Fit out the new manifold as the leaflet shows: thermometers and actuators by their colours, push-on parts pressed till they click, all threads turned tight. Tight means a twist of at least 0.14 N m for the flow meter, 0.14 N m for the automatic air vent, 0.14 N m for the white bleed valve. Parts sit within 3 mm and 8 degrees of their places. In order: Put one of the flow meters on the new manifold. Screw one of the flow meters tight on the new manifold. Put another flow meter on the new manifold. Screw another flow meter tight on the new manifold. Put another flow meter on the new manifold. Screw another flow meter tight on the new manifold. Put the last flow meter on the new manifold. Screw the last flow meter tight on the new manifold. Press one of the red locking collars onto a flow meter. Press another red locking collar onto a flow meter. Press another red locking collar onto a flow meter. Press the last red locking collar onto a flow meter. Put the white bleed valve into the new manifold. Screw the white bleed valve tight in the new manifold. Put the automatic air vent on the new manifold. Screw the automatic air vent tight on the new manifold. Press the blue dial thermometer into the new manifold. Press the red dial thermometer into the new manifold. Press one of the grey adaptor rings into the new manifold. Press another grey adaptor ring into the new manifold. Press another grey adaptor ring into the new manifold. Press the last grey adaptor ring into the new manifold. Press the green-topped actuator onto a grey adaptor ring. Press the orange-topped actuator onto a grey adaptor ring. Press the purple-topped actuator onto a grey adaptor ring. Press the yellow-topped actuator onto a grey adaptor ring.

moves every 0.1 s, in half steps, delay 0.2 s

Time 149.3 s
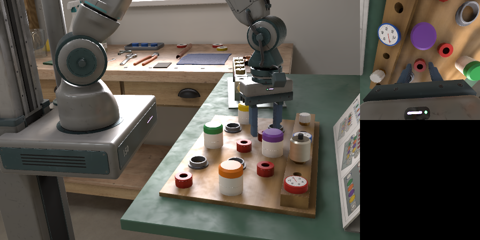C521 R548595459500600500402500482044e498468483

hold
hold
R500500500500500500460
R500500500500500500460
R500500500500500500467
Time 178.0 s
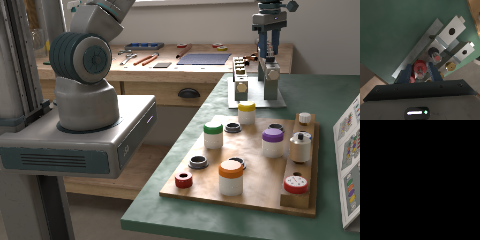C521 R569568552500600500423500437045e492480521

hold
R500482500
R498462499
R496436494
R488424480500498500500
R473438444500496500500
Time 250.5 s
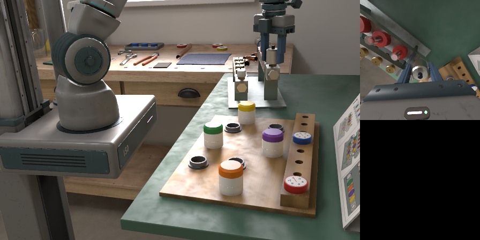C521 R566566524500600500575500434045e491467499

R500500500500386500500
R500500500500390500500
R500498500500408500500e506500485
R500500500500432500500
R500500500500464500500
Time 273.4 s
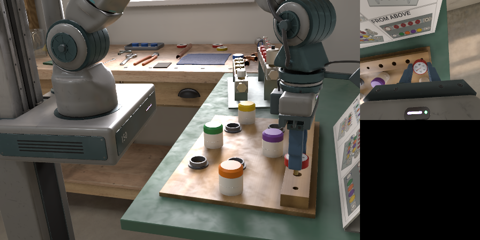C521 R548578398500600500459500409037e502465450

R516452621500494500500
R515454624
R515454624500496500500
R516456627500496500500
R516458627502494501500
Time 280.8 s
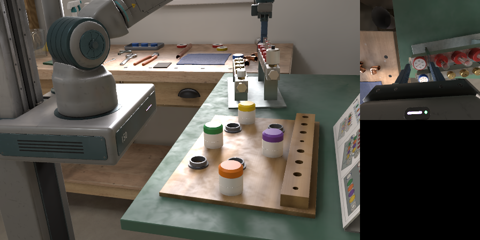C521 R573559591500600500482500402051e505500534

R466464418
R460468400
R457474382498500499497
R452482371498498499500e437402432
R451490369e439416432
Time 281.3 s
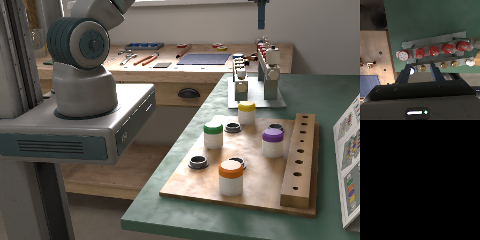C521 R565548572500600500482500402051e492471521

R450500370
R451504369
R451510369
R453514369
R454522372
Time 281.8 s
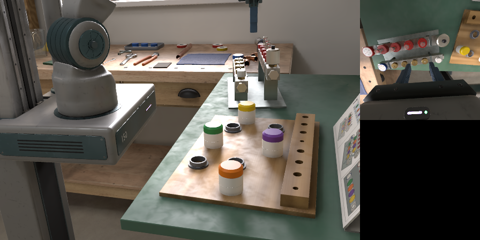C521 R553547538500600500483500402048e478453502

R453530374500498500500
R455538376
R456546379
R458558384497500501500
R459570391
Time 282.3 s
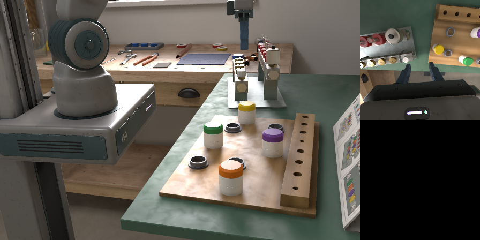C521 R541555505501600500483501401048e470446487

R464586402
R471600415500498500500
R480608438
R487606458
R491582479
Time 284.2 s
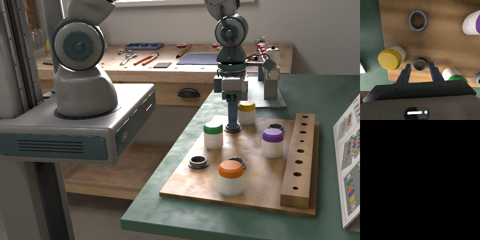C521 R531595476500600500485500401048e494457483

hold
hold
R500498500500500500460
R500500500500500500460
R500500500500500500461
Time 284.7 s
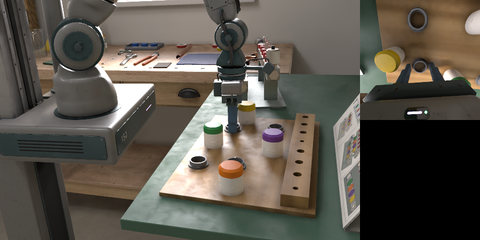C521 R531596475500600500485500401039e495457483

hold
R500490500e491496512
R501474503e475488514
R503448514500504500500e452474518
R504418532500508500500e427462521
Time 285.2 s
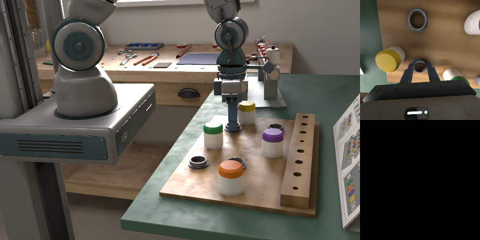C521 R531594476500600500485500401035e492456484

R510404560500512500500e419462526
R514410589499518502500e429472528
R520428611499522502500
R522444623500524500500
R524458630500526500500
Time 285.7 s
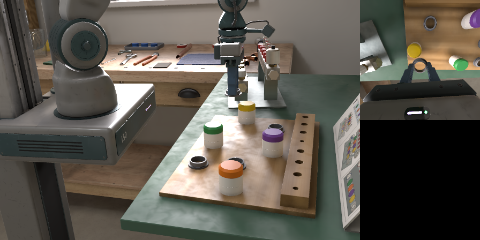C521 R534573493500600499472499404035e475448491

R523470632500528500500
R524482634502528501500
R523488636502528501500
R526494635500526500500
R525500637501526498500e514542579
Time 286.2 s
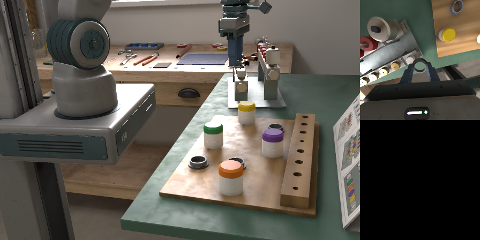C521 R540565528500600499450499414035e475452504

R525504637503528499500e513548581
R524508634503528499500
R524514630500526500500
R522520623500526500500
R518522602500520500500
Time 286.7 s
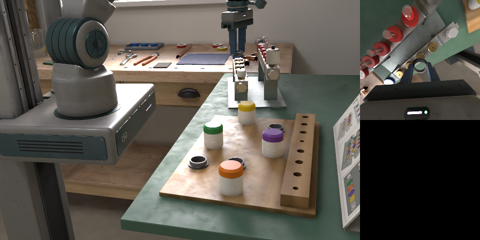C521 R546566563500600499430499428035e479466525

R512520567503514499500
R508514533503508499500
hold
R501500503
hold
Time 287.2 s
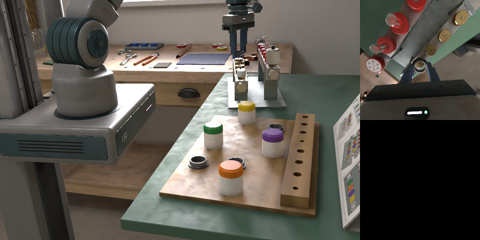C521 R549571579500600499422500437035e482476534

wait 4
R501512498
R501522496
R501530496
R501528498
R500528500
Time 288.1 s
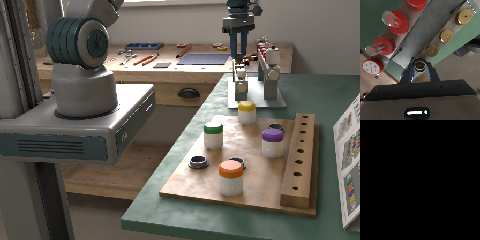C521 R549574579500600500423500437036e483477535

R501528498
R501530498
R501538498
hold
R501538498
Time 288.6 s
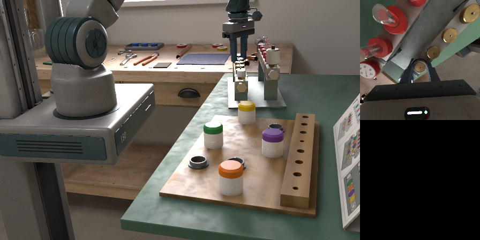C521 R549577579501600500423501437035e484478536

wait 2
R501528498
R501516498
R501506498
R501498498
R501496498
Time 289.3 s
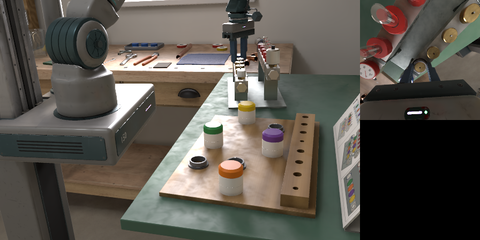C521 R549577579501600500423501437035e483478535

hold
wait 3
R501496498497500501512
hold
hold
hold
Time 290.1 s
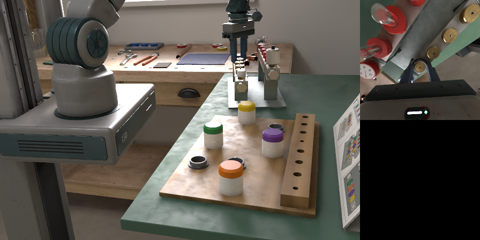C521 R549577579501600500423500437047e483478535

hold
hold
R501488492
R502472479500498500500
R503454449500496500500
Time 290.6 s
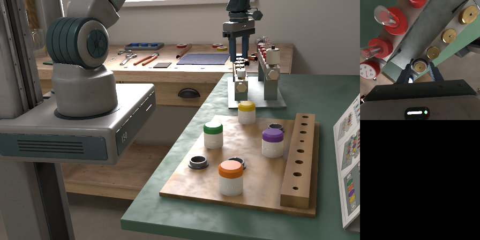C521 R549576578500600499423499437047e483477535

R504444420500494500500
R507440397500492500500
R507442386500490500500
R507448380500490500500
R508454378500492500500e483452435
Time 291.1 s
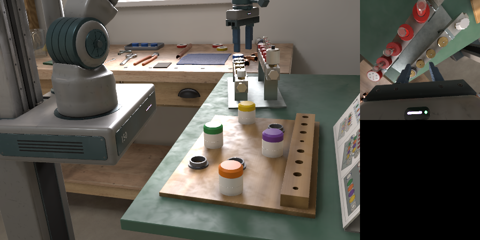C521 R551562558500600499426500432047e480464522

R508460376500492500500e486460438
R507466374499490502500e488466439
R509472370499490502500
R509480370500490500500
R508490372498490499500
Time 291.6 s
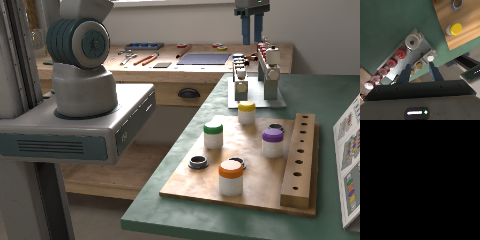C521 R553552525500600500432500426047e477453505

R509502370498490499500
R508518372499490502500
R509532374500492500500
R507554384498492499500
R507574397498492499500
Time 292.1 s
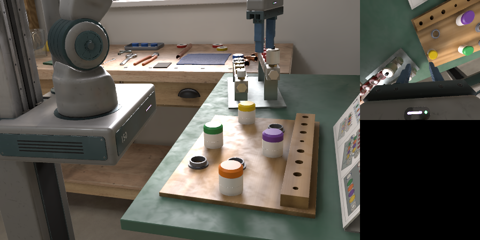C521 R555554492500600500439500421047e479451492

R505596418500494500500
R506608436500496500500
R504612458
R503606475
R500580489e551538503
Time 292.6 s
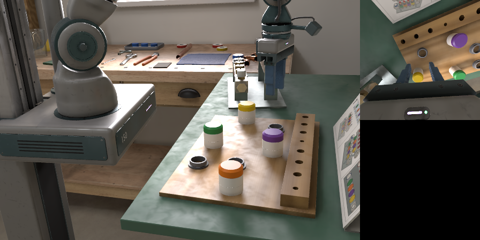C521 R557579472500600500443500418047e495459488

R500550496
R498522499
R498508499500498500500
R500500500
hold
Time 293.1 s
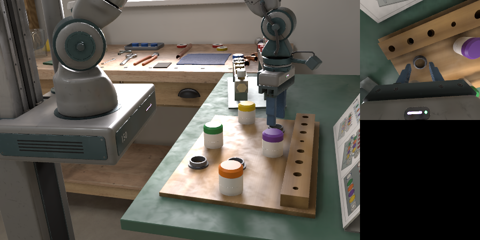C521 R556591470500600500444500417047e503464488

hold
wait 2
R500510500
R500520500
R500526500
R500522500
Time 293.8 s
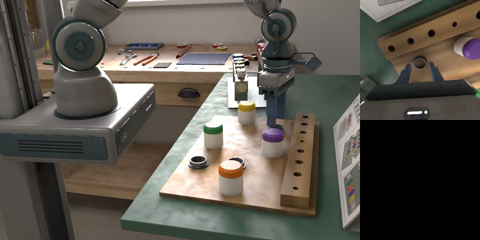C521 R557593470500600500444500417047e504466488

R500512500
hold
hold
R500500500500500500460
R500500500500500500460
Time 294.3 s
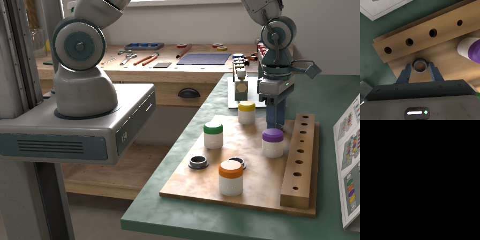C521 R557596470500600500444500417047e506467488

R500500500500500500465
hold
R500498500
R500484500
R500464500
R498434506
R498406516500502500500
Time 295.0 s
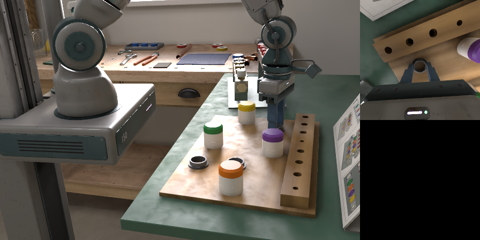C521 R557594470500600500444500417035e504465488

R497390535500506500500
R495390556500508500500
R492402579500510500500
R490416595500512500500
R491434608500516500500
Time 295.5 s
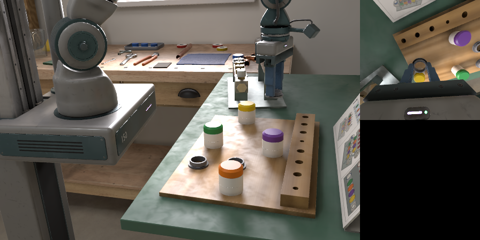C521 R556569479500600500440500420035e486454491

R489450618499518502500
R489466625499518502500e473502545
R489478629500516500500e481508548
R489490629500518500500e488512551
R489500629502518501500e494518553
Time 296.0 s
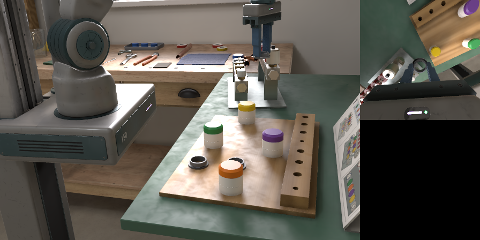C521 R553555509500600499429499429035e477452501

R489510629502518501500
R489518629501518498500
R488526627501518498500
R488536622502516501500
R490546610502514501500
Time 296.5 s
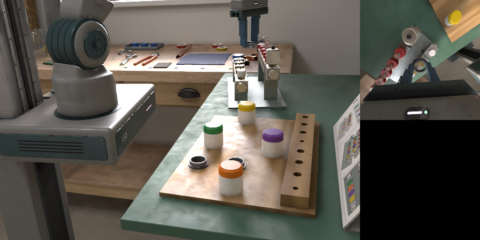C521 R550557543500600499419500442035e477459517

R493554594500514500500
R495550561
R497538529503504499500
R500520506
R500506500
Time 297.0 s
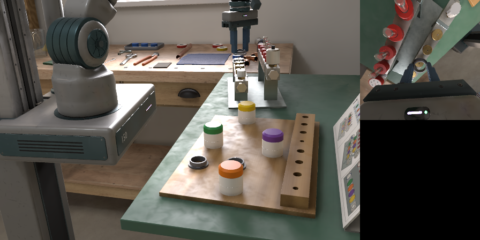C521 R548569566500600499413499451035e479469529

hold
hold
hold
hold
hold
R499510497
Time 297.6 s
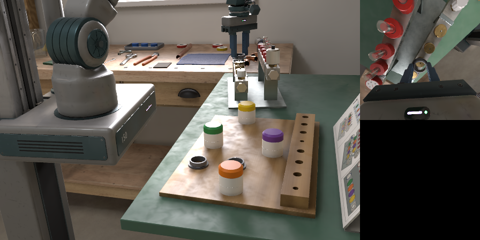C521 R548570567500600500413500451035e479470530

R499522497
R498530499
R500530500
R500528500
R501526498
R501528498
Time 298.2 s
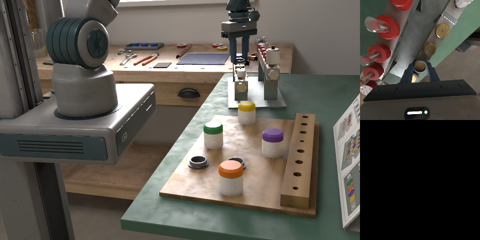C521 R548576566500600500413500451035e481472531

R501534498
R501534498497500501500
hold
hold
R501524498
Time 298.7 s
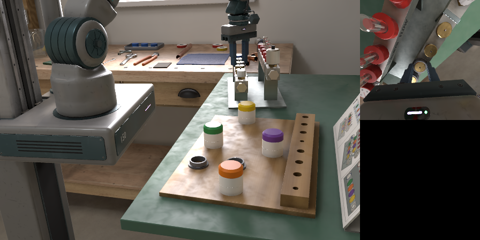C521 R548577567501600500413501451035e481472531

R501516498
R501506498
R501498498
R501496498
hold
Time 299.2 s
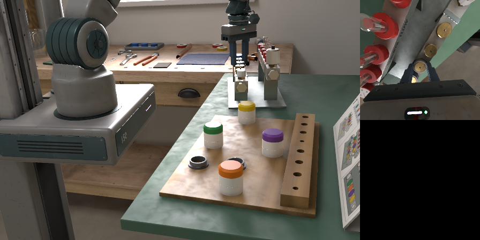C521 R548577567501600500413501451035e481472531

hold
hold
hold
R501496498499502502513
hold
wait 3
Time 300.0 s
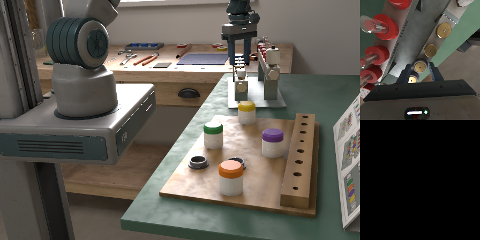C521 R548576566500600500412500452048e481472531

hold
R497486492500498500500
R493474480
R484464448500496500500
R473462416500494500500e469446453
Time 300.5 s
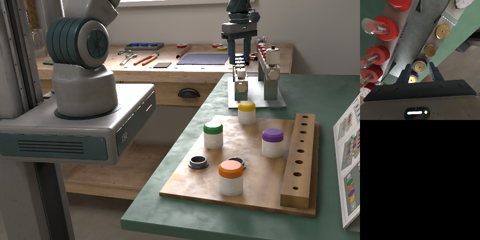C521 R547574565500600500413500451048e480470529

R468466392500492500500
R463474382500490500500
R462482375498490499500
R462486375498490499500
R462490375499490502500
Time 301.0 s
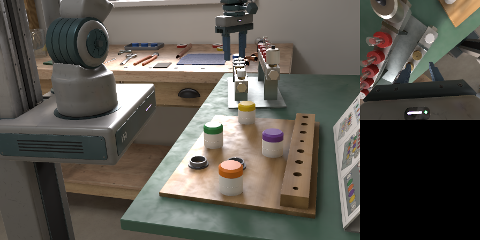C521 R539566538501600500417500445048e472455513

R462494375499490502500
R462498375500490500500
R462502375498490499500
R462504375497490501500
R463506376499490502500
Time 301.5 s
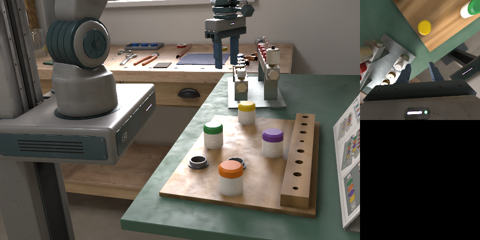C521 R529565505501600500422501437048e466446494

R462510375500490500500
R462512375498490499500
R463516377497490501500
R463520377499492502500
R463528376500492500500
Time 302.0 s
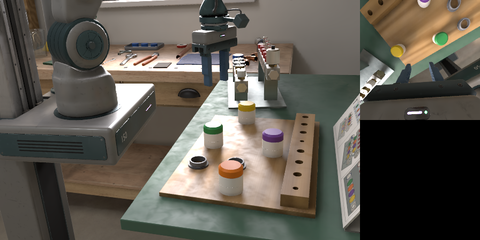C521 R519568473500600500428500430048e461443480

R465532378498490499500
R466542381498490499500e555514485
R467552388498490499500e572522475
R472564403497492501500
R477572422497494501500
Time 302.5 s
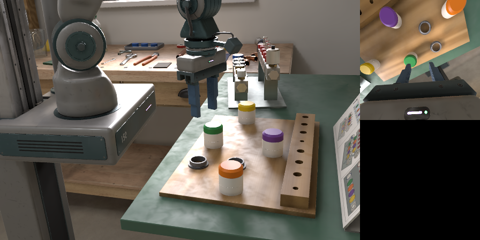C521 R510577442501600500434500425048e472445474

R487562452500496500500
R494544478
R498522495
hold
hold
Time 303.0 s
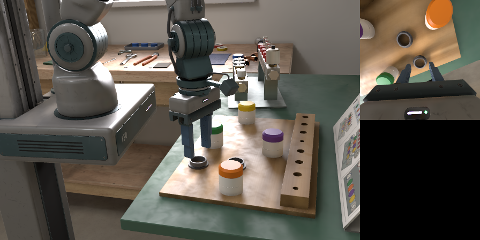C521 R507591431500600500436500423048e486452462

hold
hold
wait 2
R499510502
R499520502
R500526500
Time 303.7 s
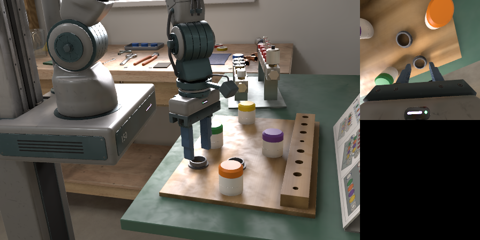C521 R507591431500600500437500423048e487452462

R500524500
R500514500
hold
R500500500
hold
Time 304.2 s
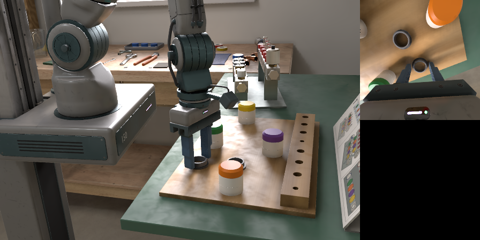C521 R507596431500600500437500423048e490455458

R500500500500500500460
R500500500500500500460
R500500500500500500464
hold
R500496500
R500484500
R500466504
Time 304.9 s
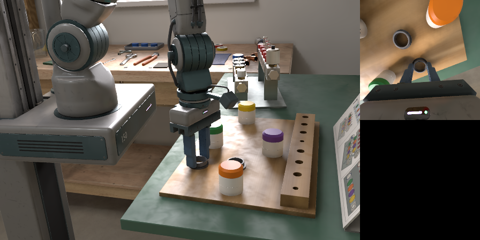C521 R507596431500600500437500423035e490455458

R506440522500502500500
R514420546500504500500
R525420579499506502500
R533434601499508502500
R538448614500510500500
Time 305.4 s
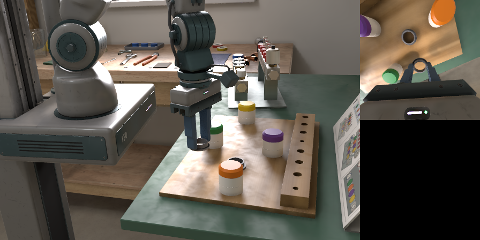C521 R509582438501600500435500424035e476447473

R539460619500510500500
R539468623500510500500
R541476624502512501500
R540480626502512501500e496504543
R540484626503512499500e503508551
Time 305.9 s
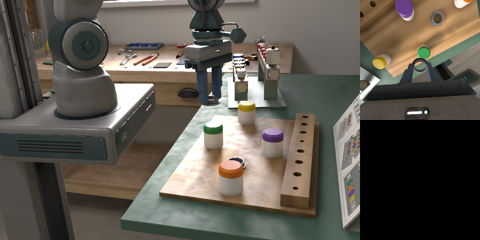C521 R518571468500600498429499430035e464444482

R542488627501512498500
R542490627500512500500
R543494625502510501500
R542496627503510499500
R540498626503512499500
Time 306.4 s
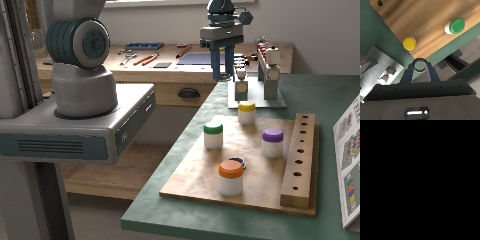C521 R529567500500600498422499438035e467447498

R540500626500512500500
R541504624500510500500
R541506624500510500500e522546575
R539508617503510499500e521550573
R536512605503510499500
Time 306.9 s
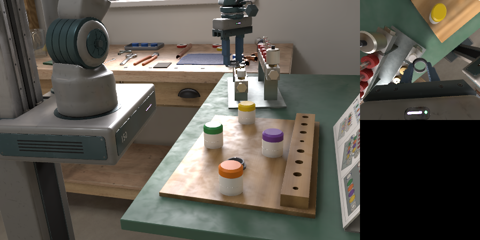C521 R539567533500600498416499446035e472457516

R526514575
R516512545500504500500
R507506520
hold
R500500500
